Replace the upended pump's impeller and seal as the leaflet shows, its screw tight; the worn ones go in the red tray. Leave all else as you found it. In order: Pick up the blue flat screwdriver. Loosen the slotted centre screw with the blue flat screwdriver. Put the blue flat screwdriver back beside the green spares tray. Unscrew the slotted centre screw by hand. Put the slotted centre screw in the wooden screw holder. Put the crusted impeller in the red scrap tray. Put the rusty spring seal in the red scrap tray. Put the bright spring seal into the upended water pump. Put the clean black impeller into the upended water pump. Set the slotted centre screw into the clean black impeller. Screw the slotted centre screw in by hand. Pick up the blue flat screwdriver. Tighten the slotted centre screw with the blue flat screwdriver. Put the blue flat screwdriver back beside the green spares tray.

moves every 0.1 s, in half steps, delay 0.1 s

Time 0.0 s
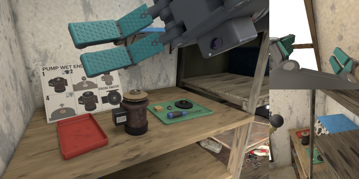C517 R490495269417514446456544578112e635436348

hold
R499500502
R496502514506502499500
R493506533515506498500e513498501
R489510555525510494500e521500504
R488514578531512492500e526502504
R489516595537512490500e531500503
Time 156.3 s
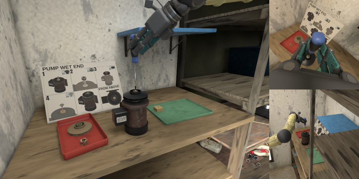C517 R500504387436562545557500582032e656459368

R496498500500506500500
R498498499500504500500
R500502500
R500504500
R500504500500488500500
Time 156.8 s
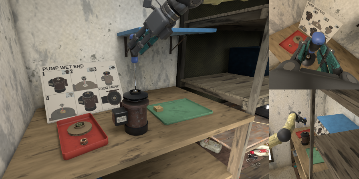C517 R499504387438562547561500580032e654458367

R501504503500476500500
R501504503499486502500
R500502500500502500500
hold
hold
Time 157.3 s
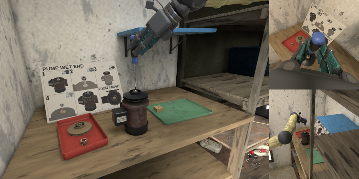C517 R500504388433562542554501584032e657461368

hold
hold
R498504499500510500500
R497506498500518500500
R495506497501520498500
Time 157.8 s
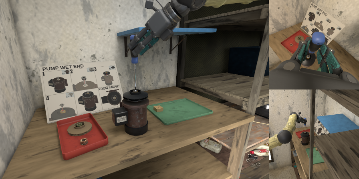C517 R499504387435562545557500582032e656459368

R497506498498522499500e472488492
R498506499498522499500
R497506498498522499500
R496506500498524499500
R496506500498524499500
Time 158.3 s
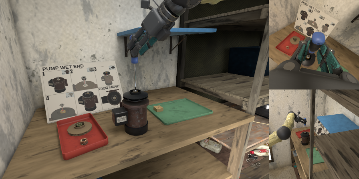C517 R499504387445561556571500570032e649455365

R498506499497524501500
R498506499499524502500
R497506498498526499500
R496506500498526499500
R496506500498526499500
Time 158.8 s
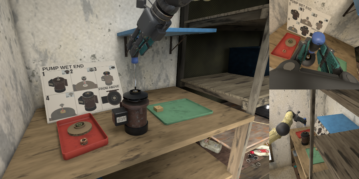C517 R498504386457562566583500555032e640450361

R498506499499526502500
R498506499499526502500
R497506501497526501500
R497506501497526501500
R497506498500524500500
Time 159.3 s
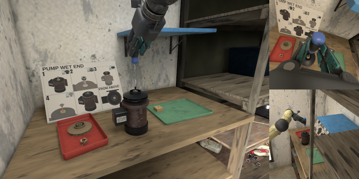C517 R498504386471562573593500538032e631447357

R498506499500518500500
hold
hold
R501504503497500501500
R500500504497494501500
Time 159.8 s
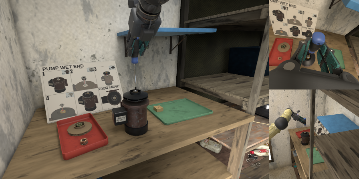C517 R497504386478561576596500529032e627445354

R501488503
R505474503499498497500
R523460512500494486500
R544456523497488475500
R566470537493484462500
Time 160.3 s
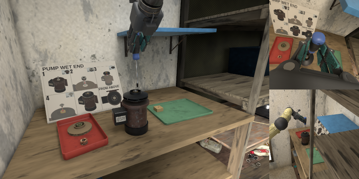C517 R499500387477564574594495533032e631444354

R577488547490480456500
R579508548490478453500
R580520546488478452500e539518520
R575534543487478454500
R570550539484476454500
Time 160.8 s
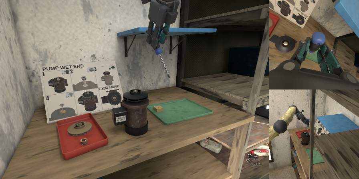C517 R520498399492576564578464552032e643445357

R563564535481474455500
R553570532483474456500
R545578526480474457500
R538584522479474458500
R531586518478472460500
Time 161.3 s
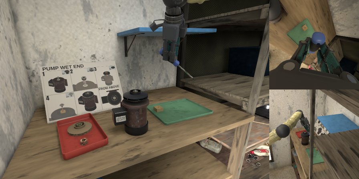C517 R536515408512585551543449575032e647453363

R527588513477472462500
R523590512474472462500
R518590509473472464500
R515590507472472466500
R513592506469472466500
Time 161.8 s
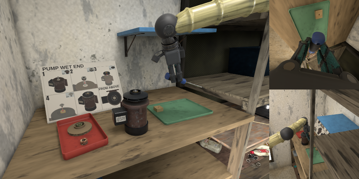C517 R544540412532588536503461592032e640463369

R510594504468472468500e456560524
R506594502469472471500
R506596502474478474500
R504596500481484481500
R501582498488490490500
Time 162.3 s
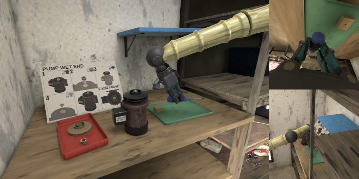C517 R547566414550584522471492595032e628479375

R501562498493494496500
R501544498
R501534498500500500518
R498520499
hold
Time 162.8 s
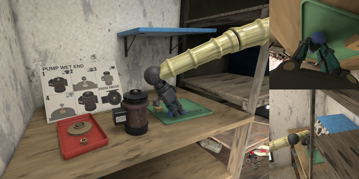C517 R547583414553583519466500594034e624487378

hold
hold
hold
R500476500
R500450500500500500540
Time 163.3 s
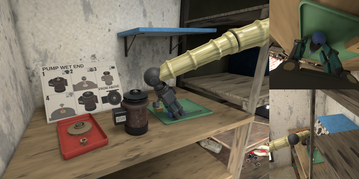C517 R547584414553583519466500594050e623488378

R500430496502498508540
R503424492503498514540
R507432493505496522539
R505448492507494530500
R506454490507494533500
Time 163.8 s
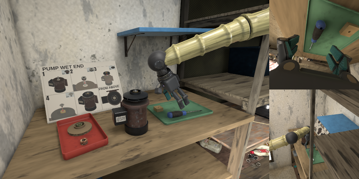C517 R547567413544587522464494593103e633478376

R506454490507496533500e587488501
R505454489506496532500
R506456490506494532500
R508456488507494533500
R506452487507494533500
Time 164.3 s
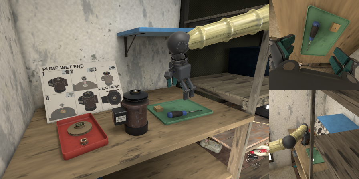C517 R549555410514594530464476590112e656474376

R505452489507494533500
R505454489507494533500
R506456490506494532500
R506458490505494529500
R503474492504498519500
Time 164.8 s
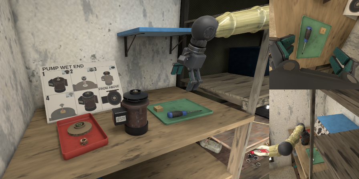C517 R550542407483591537469459586112e679475373

hold
hold
hold
hold
hold
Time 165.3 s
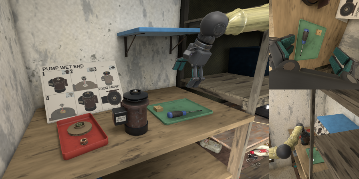C517 R551539406474589538472455585112e684477372

hold
hold
hold
hold
hold
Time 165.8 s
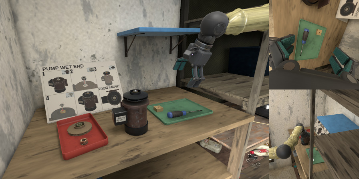C517 R551539406475589538472455585112e684477372

hold
hold
hold
hold
hold
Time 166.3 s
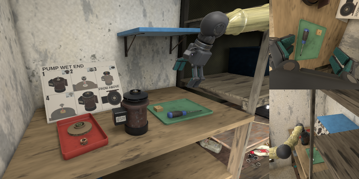C517 R551539406475589538472455585112e684477372

done
